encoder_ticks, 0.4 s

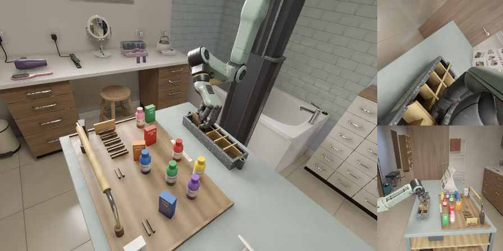R joints -4 -2 119 37 -95 -76, 470 156 71, 26 3 -97, 6 100 4, 0, tips 19 46 149, 30 66 150, 9 65 150, -14 51 68. Torso joints 744. Base. Camera 966 550 527, -57 -55 -61, -75 65 12
1998,2022,3407,2470,970,1181,0,19,46,149,30,66,150,9,65,150,-14,51,68,744,0,0,2048

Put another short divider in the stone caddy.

1997,2016,3398,2468,985,1173,0,19,57,145,30,62,148,7,59,147,-14,51,68,744,0,0,2048
